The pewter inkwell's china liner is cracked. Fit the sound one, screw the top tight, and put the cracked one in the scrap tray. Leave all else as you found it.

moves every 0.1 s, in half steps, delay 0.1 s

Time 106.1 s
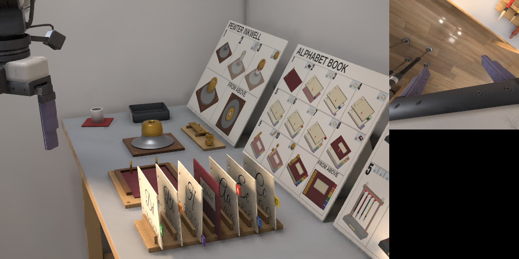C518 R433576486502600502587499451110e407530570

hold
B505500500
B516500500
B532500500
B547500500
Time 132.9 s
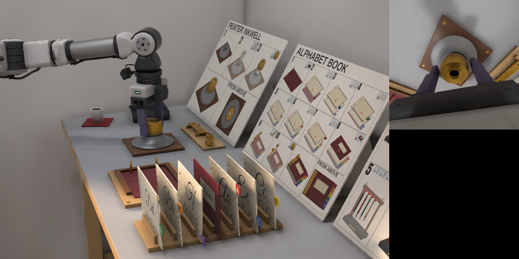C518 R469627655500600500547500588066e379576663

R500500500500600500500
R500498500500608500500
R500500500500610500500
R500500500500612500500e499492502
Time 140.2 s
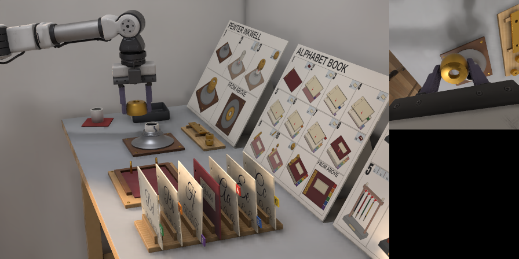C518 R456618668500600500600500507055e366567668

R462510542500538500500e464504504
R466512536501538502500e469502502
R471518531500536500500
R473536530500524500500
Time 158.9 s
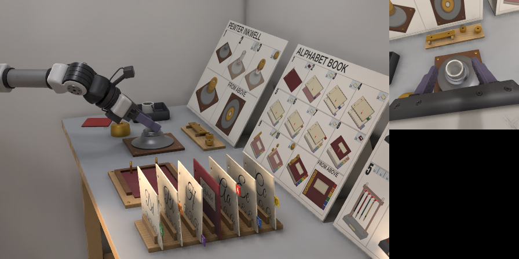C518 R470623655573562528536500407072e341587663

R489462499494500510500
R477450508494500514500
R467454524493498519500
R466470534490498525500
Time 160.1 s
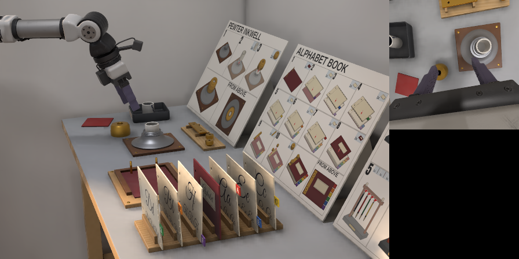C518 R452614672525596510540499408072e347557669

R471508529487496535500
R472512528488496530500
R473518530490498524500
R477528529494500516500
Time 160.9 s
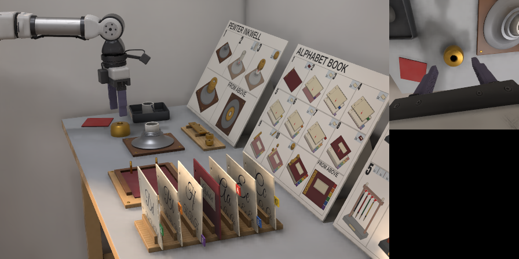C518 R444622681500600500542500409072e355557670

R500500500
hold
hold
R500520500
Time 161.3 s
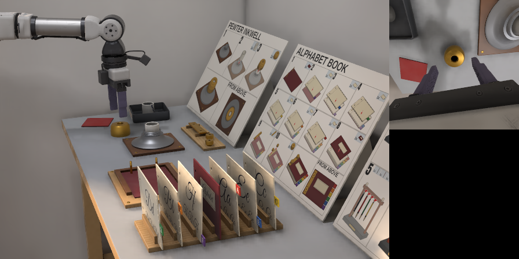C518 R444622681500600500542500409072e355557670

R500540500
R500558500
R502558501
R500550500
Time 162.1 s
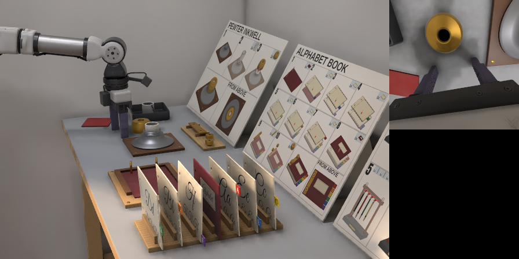C518 R444637681500600500542500409072e356564669

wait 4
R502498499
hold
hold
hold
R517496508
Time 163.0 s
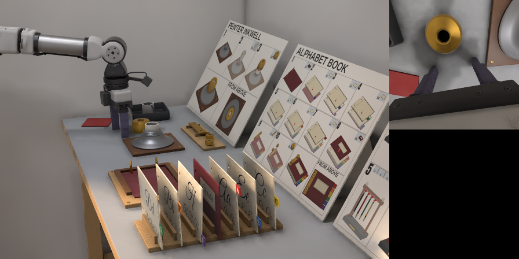C518 R444637681500600500542500409072e356564669

R536494517
R552494525
R557500526
R549504522
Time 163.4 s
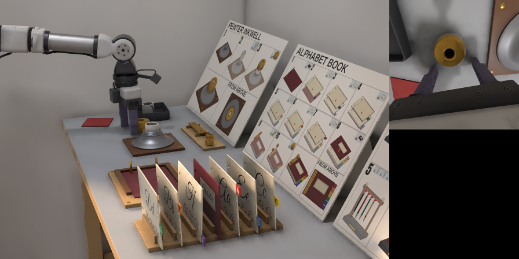C518 R453636686500600500542500409072e366564668

R536506517
R519504509
hold
hold
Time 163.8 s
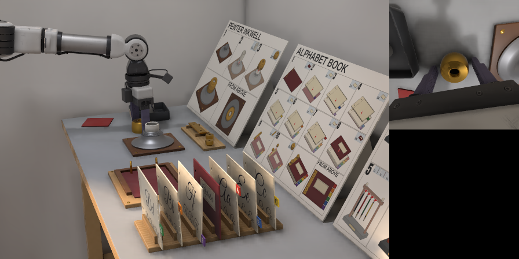C518 R458637688500600500542500409072e372564667

R500500500
R500500500500500500472
hold
R500500500
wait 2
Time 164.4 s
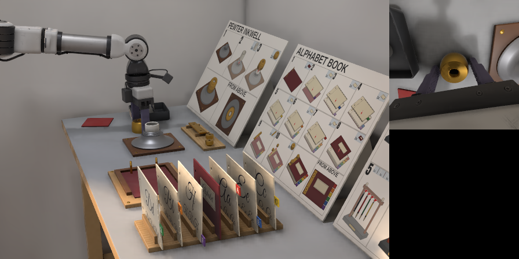C518 R458637688500600500542500409055e372564667

hold
R500496500
R500480500500496500500
R500456500500494500500
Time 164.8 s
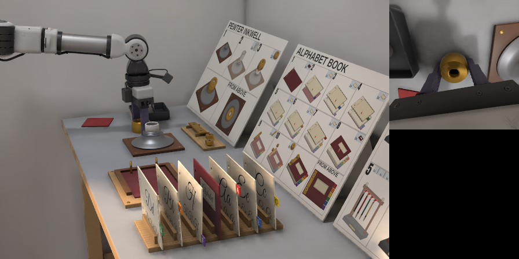C518 R458634688500600500543500410055e371564667

R499432498500492500500
R500420494500490500500
R505424482500484500500
R511440466500478500500
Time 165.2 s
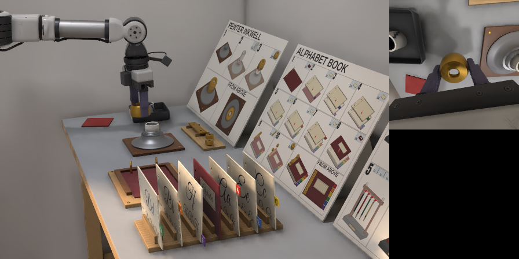C518 R459619686500600500551500414055e370556668

R515464455498470501500
R517480450498464501500
R518494445500462500500
R519498439500462500500
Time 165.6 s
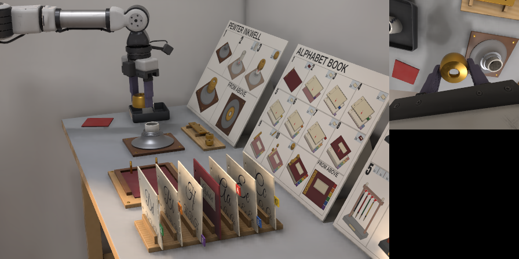C518 R462616677500600500568500427055e372553667

R518500437500462500500
R519500439500460500500
R518502443500462500500
R515502450499462498500
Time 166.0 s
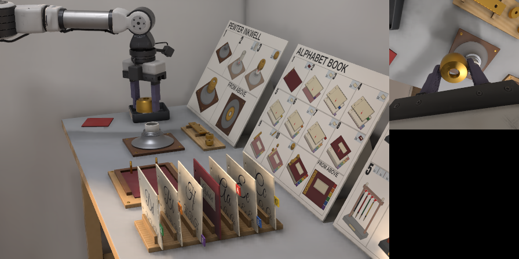C518 R466616663500600500587501451055e376552667

R512502461498468499500
R511506470498474501500e512508497
R509516471500484500500e512512497
R509522473e510514497
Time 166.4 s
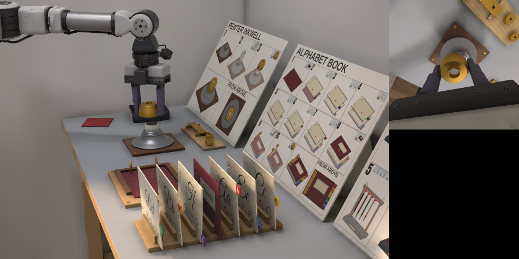C518 R468618656500600500594500466055e378554666

R506516484
hold
R499502498
hold
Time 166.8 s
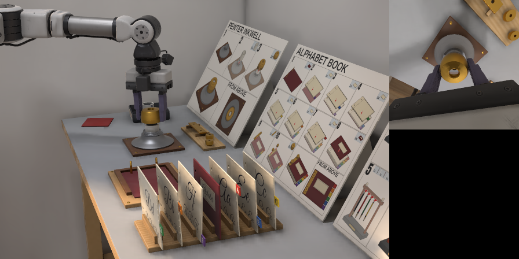C518 R468620655500600500594500466055e379555666

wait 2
R500502500
R500506500
R500510500
R499512498
R499512498
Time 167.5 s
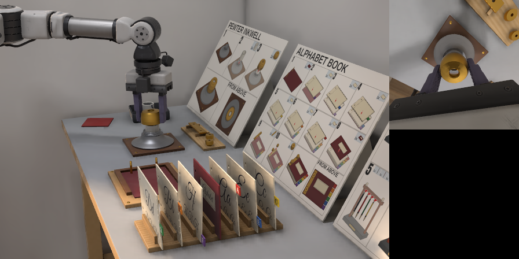C518 R468621655500600500594500466055e379556666

R500512500
R500512500
R500512500
R502512499
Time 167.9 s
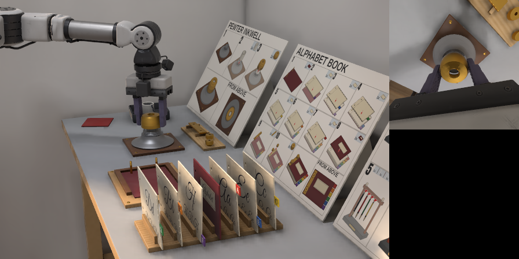C518 R468624654500600500594500466055e379557666

R502512499
R500512500
R498510501
R500508500
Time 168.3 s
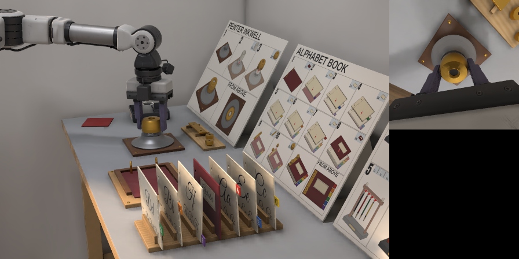C518 R468626654500600500594500466055e380558666

R500500500
hold
hold
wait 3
R500500500500508500500
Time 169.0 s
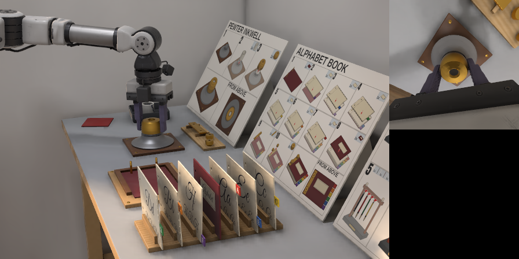C518 R468626655500600500594500466055e380558666

R500500500500544500500
R500500500500584500500
R500500500500606500500
R498500501500610500500
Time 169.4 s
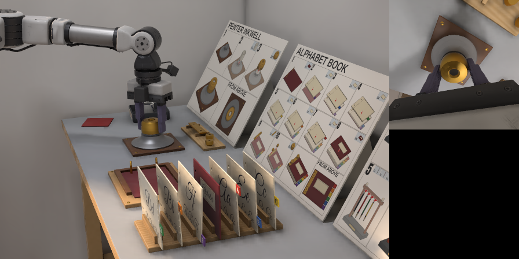C518 R468626655500600500567500426055e379558666

R499500502501612502500
R499500502501612502500
R499500502502612501500
R499500502502612501500
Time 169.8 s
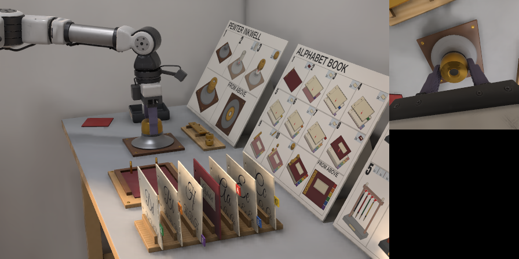C518 R468627655500600499505499400055e379558666

R499500502502612501500
R499500502502612501500e500504500
R499500502502612501500
R501500502502612501500
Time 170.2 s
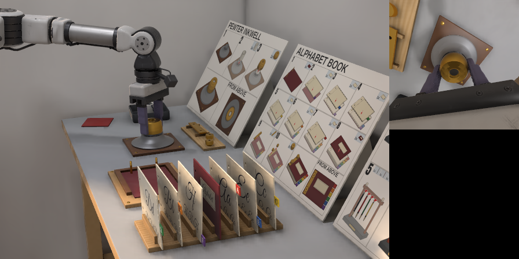C518 R468627655500600499426499433055e379558666

R501500502502612499500
R501500502502612499500
R501500502502612499500
R501500502502612499500
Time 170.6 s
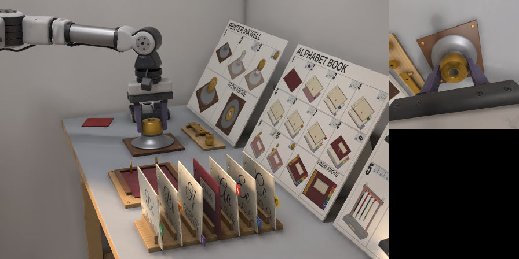C518 R469627655500600499400500495055e380558666

R501500502502612499500
R501500502502612499500
R500500500502612499500
R500500500502612499500
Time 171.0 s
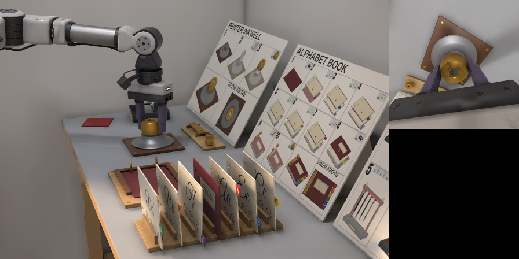C518 R469627655499600499433500574055e380558665

R500500500502612499500
R500500500501604498500
R500500500501568498500
hold
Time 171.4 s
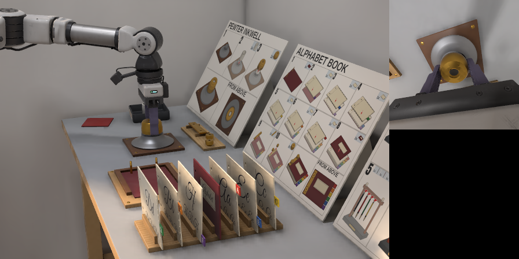C518 R469627655499600500494500600055e380557665

hold
hold
R499500502502500499512
hold
hold
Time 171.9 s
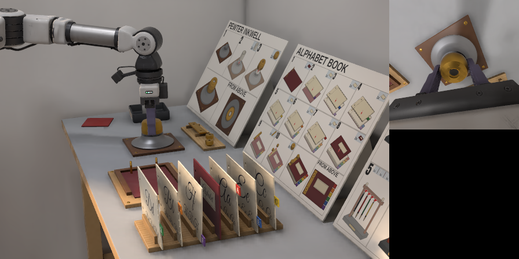C518 R469627655499600500496500600063e380557665

hold
R502500499499476498500
R501500498499432498500
R499500498500398500500e499504502
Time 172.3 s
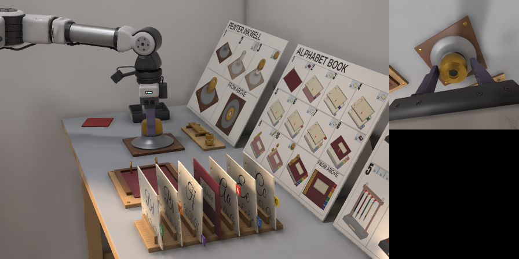C518 R469627655500600500476500597067e380557666

R500500500500386500500
R500502500499384498500
R498502501499382498500
R498500501500382500500
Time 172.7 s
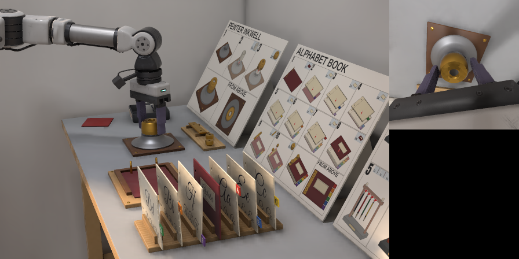C518 R468627655500600500419500558067e379558666

R500498500498382501500
R502500499498384499500
R500500500499384498500
R500500500500382500500
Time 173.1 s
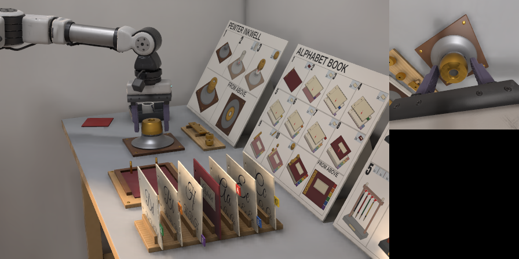C518 R468627655500600500405500470067e380557666

R500500500500382500500
R500500500500382500500
R500500500499384498500
R500500500499384498500
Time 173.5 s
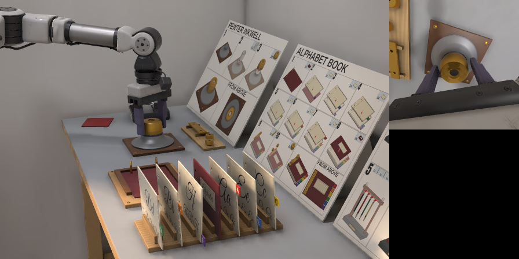C518 R468627655500600500458500409067e380556666

R500500500499384498500
R500500500500382500500
R500500500498382501500
R500500500498382501500
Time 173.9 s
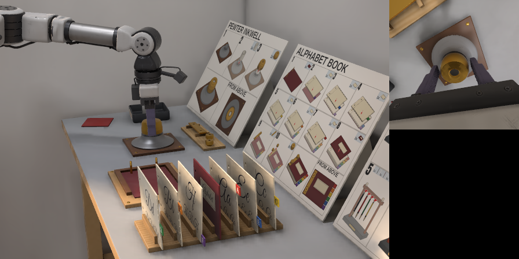C518 R468627655500600500528500404067e380556666

R500500500499384498500
R500500500502384499500
R498500501500382500500
R500500500500382500500
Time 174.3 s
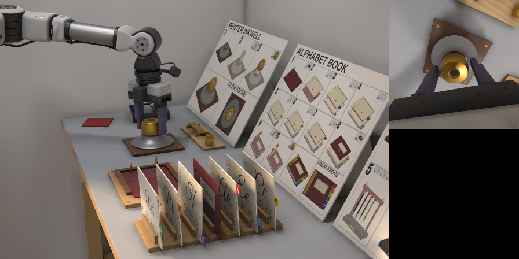C518 R468627655500600500589500455067e380555665

R500500500499382498500
R502500499499384498500
R500500500500384500500
R500500500500384500500
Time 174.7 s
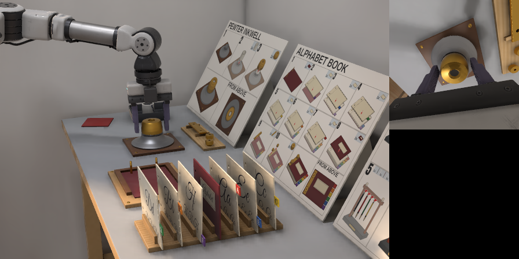C518 R468627655500600500594500535067e380553665

R500500500500382500500
R498500501499406498500
R500500500500452500500
R500500500500486500500
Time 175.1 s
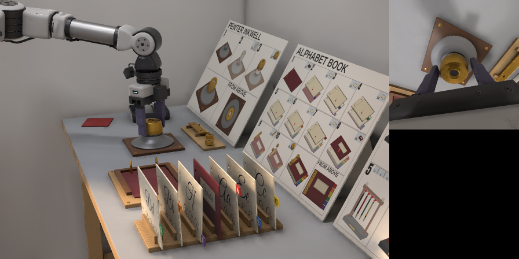C518 R468627655500600500548500588067e380552665

hold
hold
R500500500500502500478
hold
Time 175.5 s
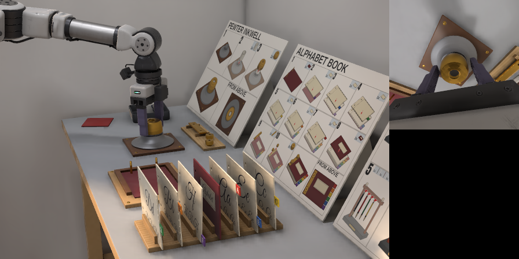C518 R468627655500600500546500589067e380552665

R500500500
hold
hold
hold
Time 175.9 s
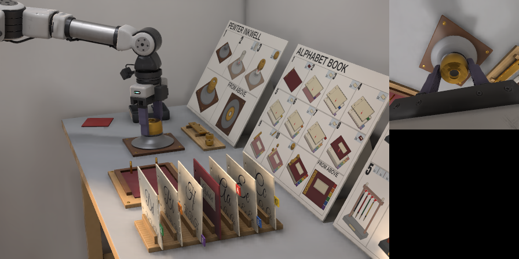C518 R468627655500600500547500588055e381552665

R500500500500524500500
R500500500500568500500
R500500500500602500500
R500500500500614500500
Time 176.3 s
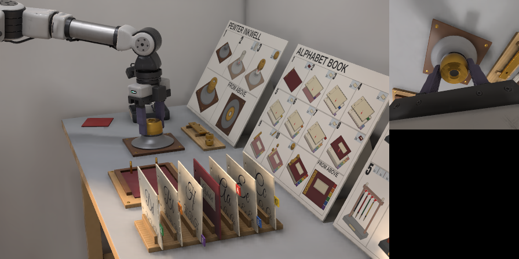C518 R468627655500600500577500563055e380553665

R500500500501616502500
R498500501501618502500
R498500501501618502500
R498500499501618502500
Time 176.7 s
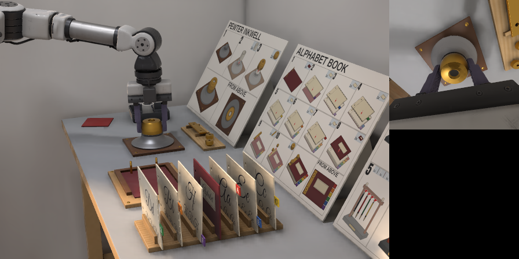C518 R469627655500600500599500486055e380553665

R498500499501616502500
R498500499501616502500
R498500501501618502500
R498500501502618501500
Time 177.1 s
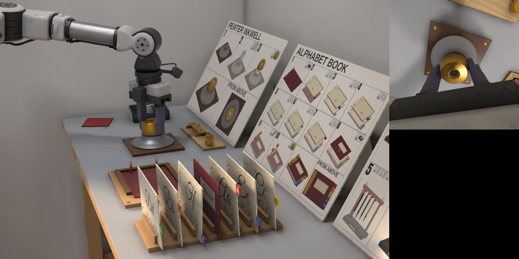C518 R469627655500600499557499418055e380554665

R498500501502618501500
R498500501502616501500
R496500501502616501500
R496500501502618501500
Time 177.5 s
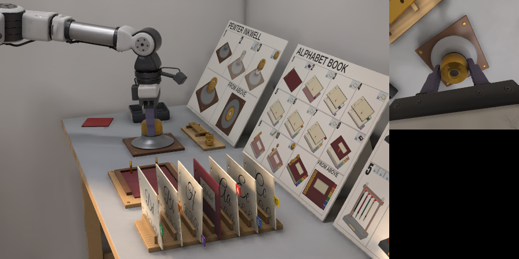C518 R469627655500600499479499402055e380555666

R496500501502618501500
R498500501502616501500
R499500502502616501500
R499500502502618499500
